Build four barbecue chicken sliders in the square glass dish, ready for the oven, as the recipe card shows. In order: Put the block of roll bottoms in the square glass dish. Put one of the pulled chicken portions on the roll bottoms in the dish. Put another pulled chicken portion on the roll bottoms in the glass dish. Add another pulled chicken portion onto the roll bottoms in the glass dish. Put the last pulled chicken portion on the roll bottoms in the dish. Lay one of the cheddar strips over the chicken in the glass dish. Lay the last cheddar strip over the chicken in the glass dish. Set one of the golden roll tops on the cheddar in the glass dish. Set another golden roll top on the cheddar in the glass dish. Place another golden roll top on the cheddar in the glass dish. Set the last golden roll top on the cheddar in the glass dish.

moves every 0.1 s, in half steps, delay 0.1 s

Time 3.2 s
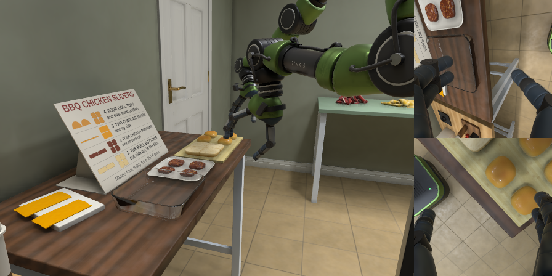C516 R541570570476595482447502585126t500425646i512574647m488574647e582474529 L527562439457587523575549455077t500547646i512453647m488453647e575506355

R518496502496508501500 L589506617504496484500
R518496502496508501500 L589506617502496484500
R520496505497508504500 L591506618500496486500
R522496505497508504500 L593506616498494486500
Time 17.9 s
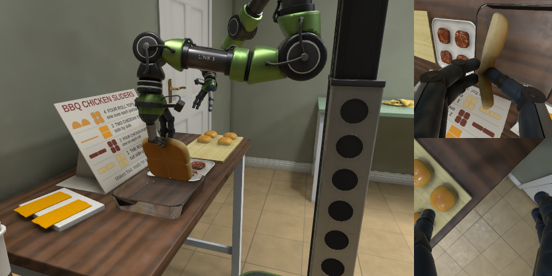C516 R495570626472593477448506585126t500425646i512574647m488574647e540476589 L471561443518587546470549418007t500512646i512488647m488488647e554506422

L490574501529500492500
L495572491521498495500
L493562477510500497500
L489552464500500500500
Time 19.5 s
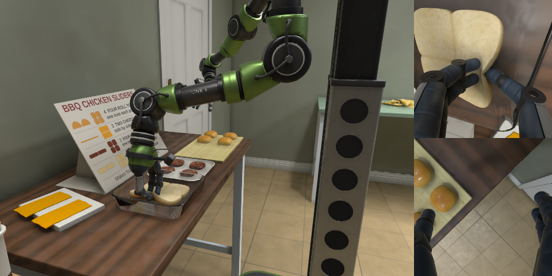C516 R495570626472593477448506585126t500425646i512574647m488574647e540476589 L463594430508597523466524409007t500513646i512488647m488488647e546507423

Lt500518500i500482500m500483500
L502496498m500485500
Lm500491500
L501498496t500507500
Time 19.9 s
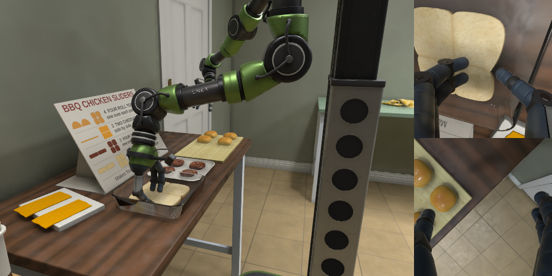C516 R495570626472593477448506585126t500425646i512574647m488574647e540476589 L463594430507597521466523409038t500527645i512472647m488472647e546507423

L501498496500500500500t500506500
Lt500506500
Lt500507500
hold
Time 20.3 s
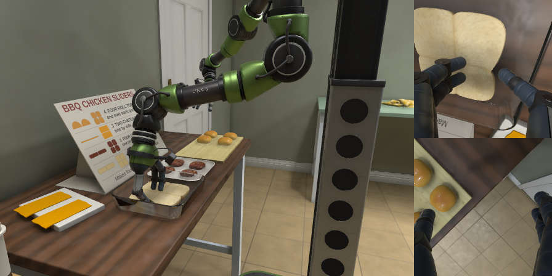C516 R495570626472593477448506585126t500425646i512574647m488574647e540476589 L463593430507598521466522409043t500530645i512470647m488470647e546507423

L499496492504500499500
L496486485509500495500t500505501
L493472477517500492500
L492456471523500491500
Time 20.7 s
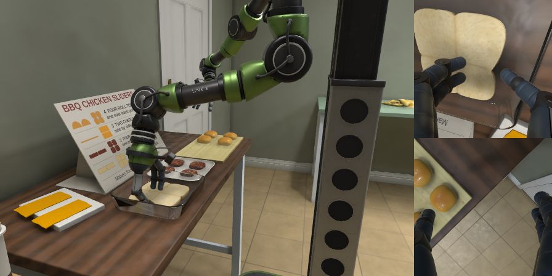C516 R495570626472593477448506585126t500425646i512574647m488574647e540476589 L463592429508597523466524409046t500532645i512470647m488470647e546507423

L494436471521500491500
L495408481511500495500t500502500
L502394500498508500500t500499500
L511398524489522505500t500497500
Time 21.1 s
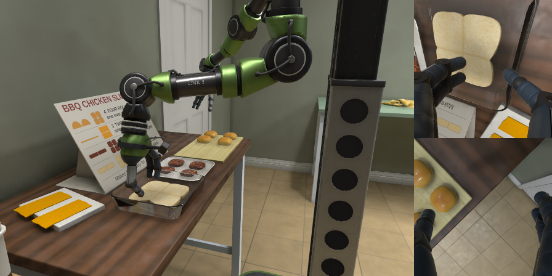C516 R495570626472593477448506585126t500425646i512574647m488574647e540476589 L462581425512594532467534412049t500536646i512470647m488470647e546507425

L520420543487536506500t500506500i500490500m500490500
L525448556489544505500t500509500i500488500m500488500
L526474560491548505500
L526488562493550505500
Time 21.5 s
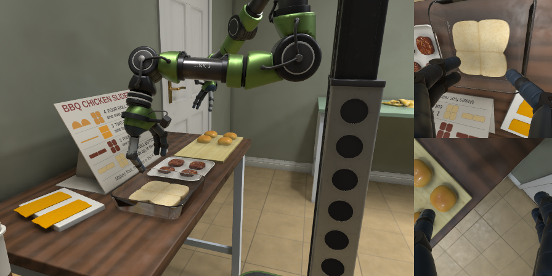C516 R495570626472593477448506585126t500425646i512574647m488574647e540476589 L465569432514596523450527417063t500541646i512461647m488461647e551506423

L526496562493550505500
L526496562495550507500
L528498562495550507500
L528500562495550507500
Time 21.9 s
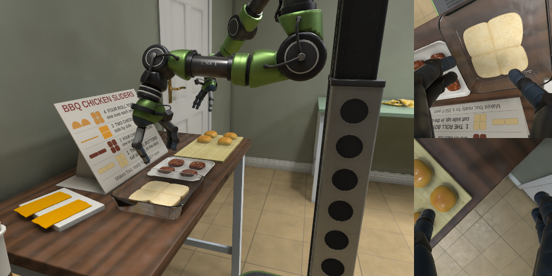C516 R495570626472593477448506585126t500425646i512574647m488574647e540476589 L469568442516598514429522433068t500543646i512458647m488458647e554506419

L528502562497550508500
L528506562497550508500
L528508560499550510500
L528510562499550510500
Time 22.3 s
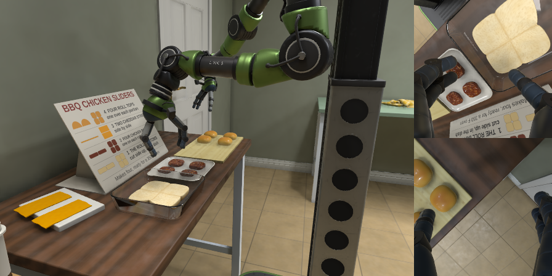C516 R495570626472593477448506585126t500425646i512574647m488574647e540476589 L473569453515599507412516456068t500543646i512458647m488458647e555505415

L528510562499550510500
L528512562499550510500
L528512560501550510500
L528514560501550510500
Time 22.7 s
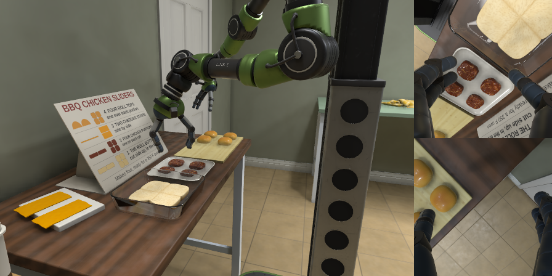C516 R495570626472593477448506585126t500425646i512574647m488574647e540476589 L477570463511599501402511482068t500543646i512458647m488458647e555505411

L528516560501550508500
L528518560503550508500
L526518558503548508500
L527518554505546509500
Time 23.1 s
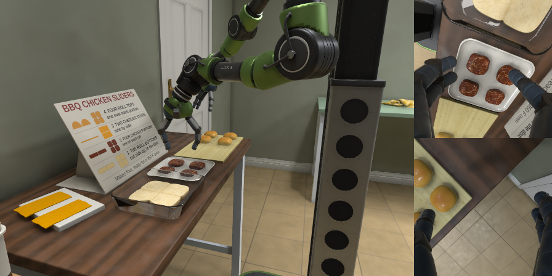C516 R495570626472593477448506585126t500425646i512574647m488574647e540476589 L481573473505600499401505510068t500543646i512458647m488458647e552505408

L524516548503540508500
L519514537503530506500
L511508524503520505500
L507504511
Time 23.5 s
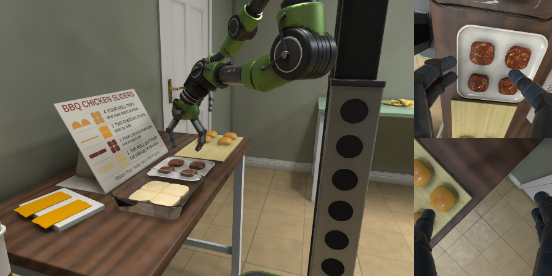C516 R495570626472593477448506585126t500425646i512574647m488574647e540476589 L484576481501600499405501531068t500543646i512458647m488458647e550505407

hold
hold
hold
L503518496
L505540497
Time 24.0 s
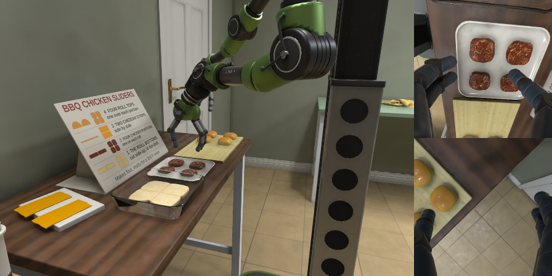C516 R495570626472593477448506585126t500425646i512574647m488574647e540476589 L485576482500600500406500534068t500543646i512458647m488458647e550505406

L505570497500498500500
L505590497
L504598499
L504592499t500496500i500504500m500504500
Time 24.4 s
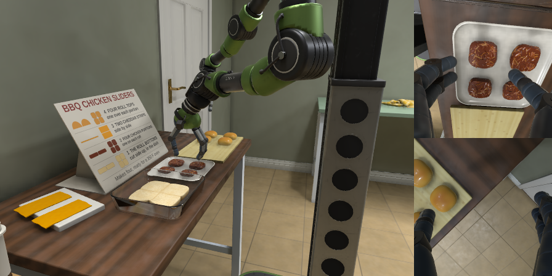C516 R495570626472593477448506585126t500425646i512574647m488574647e540476589 L485585482500600500406500533068t500543646i512458647m488458647e549505408

L504576499t500490500i500505500m500510500
L502556498t500495500i500505500m500505500
L503532496t500495500i500505500m500505500
Lt500497500i500505500m500504500
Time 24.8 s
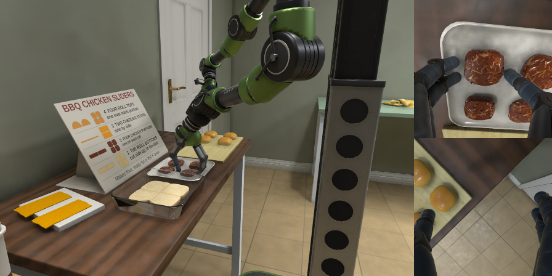C516 R495570626472593477448506585126t500425646i512574647m488574647e540476589 L485599482500600500406500533056t500536646i512462647m488464647e546506412

L503506496t500499500i500501500m500501500
Lt500495499i500503500m500504500
Lt500491498i500506499m500507499
L501506496t500490498i500507499m500508499
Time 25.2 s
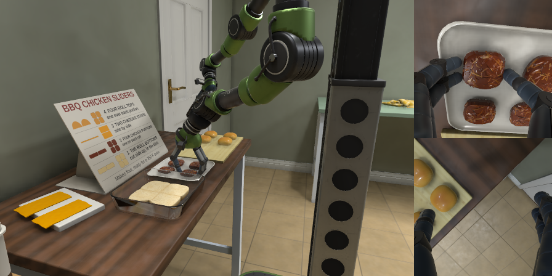C516 R496570626472593477448506585126t500425646i512574647m488574647e540475589 L485600482500600500406500533053t500535646i512464646m488465647e546506412

Lt500492499i500507499m500508499
Lt500497500i500504500m500506500
Lt500502501i500501501m500502501
Lt500503501i500500501
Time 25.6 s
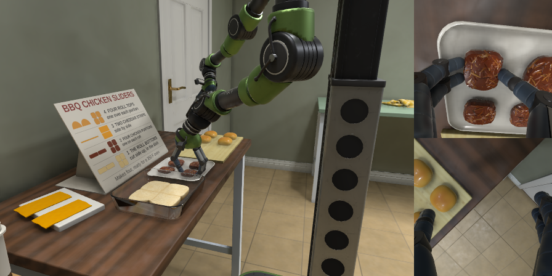C516 R495570626472593477448506585126t500425646i512574647m488574647e540475589 L485600482501600500406500533043t500528644i512468646m488468646e546506412

L499502496
L499492494500498502500
L499476494
L501448494
L503420494
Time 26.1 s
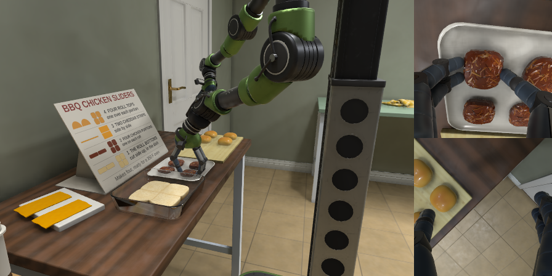C516 R495570626472593477448506585126t500425646i512574647m488574647e540476589 L485599482500600500405500532047t500531645i512467647m488468647e546506412

L508398483t500502500m500499500
L515388468500502500500
L525400439500504500500
L535428410
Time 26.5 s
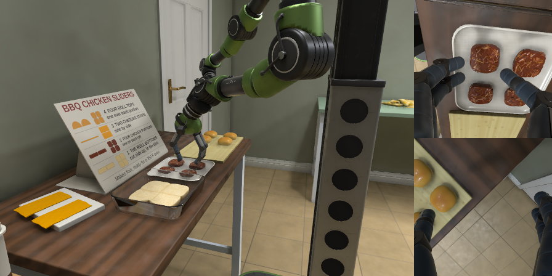C516 R495570626472593477448506585126t500425646i512574647m488574647e540476589 L486585480499600500405499532047t500532645i512468647m488468647e550505406

L541460393500504500500
L542484389500504500500
L538498404500504500500
L528504427
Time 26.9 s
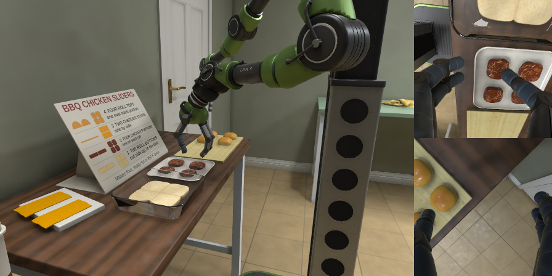C516 R495570626472593477448506585126t500425646i512574647m488574647e540476589 L491576465500600500406499534048t500533645i512468647m488468647e563499395

L519504452
hold
hold
hold
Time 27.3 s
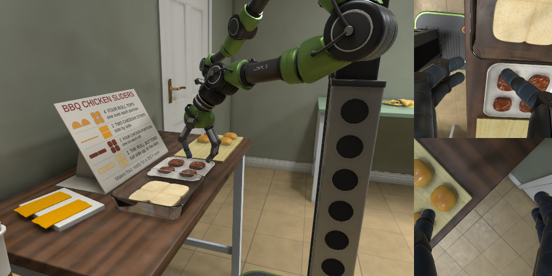C516 R495570626472593477448506585126t500425646i512574647m488574647e540475589 L495576456500600500406500535048t500533645i512468647m488468647e571495392

hold
L503500496
hold
hold
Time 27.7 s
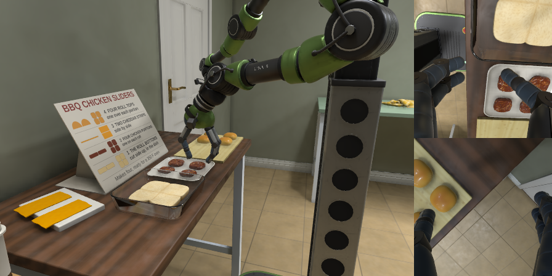C516 R495570626472593477448506585126t500425646i512574647m488574647e540475589 L495576455500600500406500535048t500533645i512468647m488468647e571495392

hold
L503502496
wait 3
L500498500t500501500i500499500
L494494515t500509500i500491500m500491500
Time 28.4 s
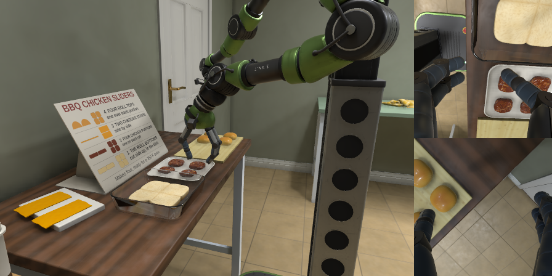C516 R495570626472593477448506585126t500425646i512574647m488574647e540475589 L495576455500600500406500535048t500533645i512468647m488468647e571495391

L487490535t500511500i500489500m500489500
L475488565
L467490590500498500500
L461496608500496498500
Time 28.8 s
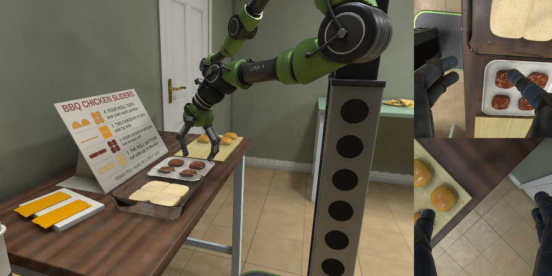C516 R496570626472593477448506585126t500425646i512574647m488574647e540475589 L494575460499600500407499535067t500542645i512459647m488459647e567497392

L461502608
L467504592500496500500
L476506567500498500500
L489504539
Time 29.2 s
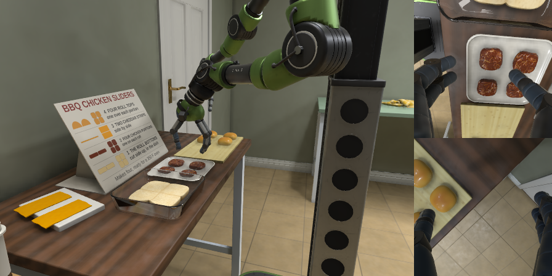C516 R495570626472593477448506585126t500425646i512574647m488574647e540475589 L487576477500600500406500534069t500544645i512457647m488457647e554503402

hold
L499500504
hold
hold
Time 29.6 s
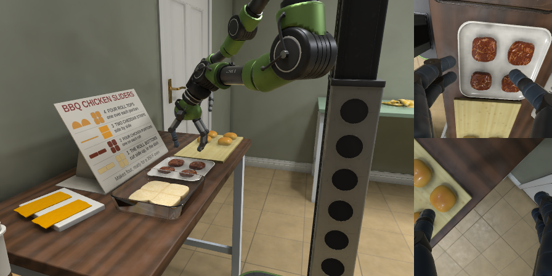C516 R495570626472593477448506585126t500425646i512574647m488574647e540476589 L486576482500600500406500533069t500544645i512457647m488457647e550505406

hold
hold
L501518496500498500500
L499538494500498498500
L497568494499496496500
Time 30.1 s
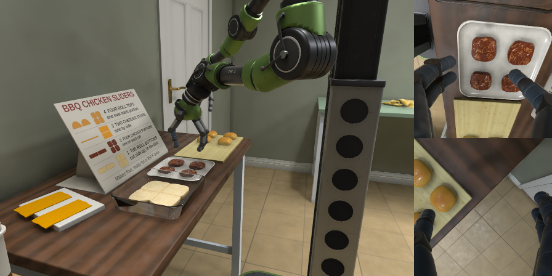C516 R495570626472593477448506585126t500425646i512574647m488574647e540476589 L485577482500600500406500533069t500544645i512457647m488457647e550505406

L497590495499496496500
L499598496499496496500
L501594496
L501576496
